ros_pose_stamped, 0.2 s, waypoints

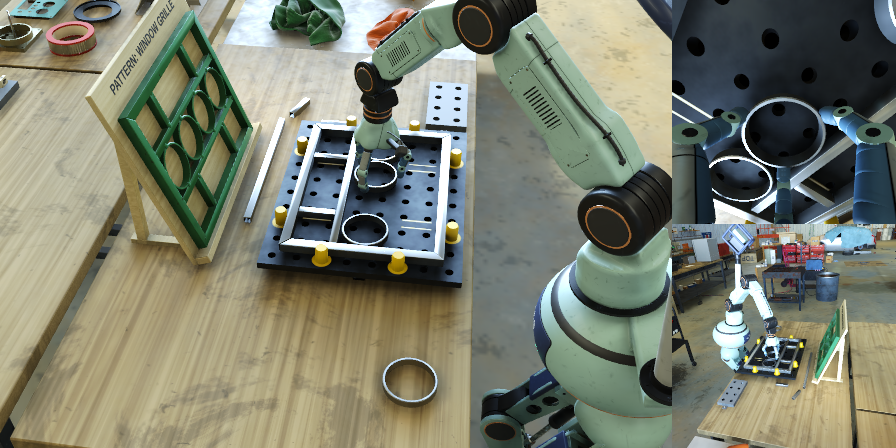R 409 -341 58, 0 0 -100, 99 17 0, 89, tips 0 -53 146, 46 25 147, -45 26 147. Base. Camera 296 992 1098, 11 -74 -67, -99 -14 -1
pose: {position: {x: 0.4089, y: -0.3406, z: 0.0581}, orientation: {x: 0.643, y: 0.765, z: -0.002, w: 0.001}}
gripper: {position: 0.0887}
thumb: {thumb_x: 0.0000, thumb_y: -0.0528, thumb_z: 0.1465}
index: {index_x: 0.0456, index_y: 0.0253, index_z: 0.1466}
middle: {middle_x: -0.0453, middle_y: 0.0257, middle_z: 0.1467}
base: {forward: 0.0000, left: 0.0000, turn_left: 0.000}

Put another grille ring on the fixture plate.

pose: {position: {x: 0.4116, y: -0.3452, z: 0.0571}, orientation: {x: 0.644, y: 0.765, z: -0.002, w: 0.001}}
gripper: {position: 0.0733}
thumb: {thumb_x: 0.0000, thumb_y: -0.0299, thumb_z: 0.1432}
index: {index_x: 0.0153, index_y: 0.0068, index_z: 0.1386}
middle: {middle_x: -0.0150, middle_y: 0.0088, middle_z: 0.1397}
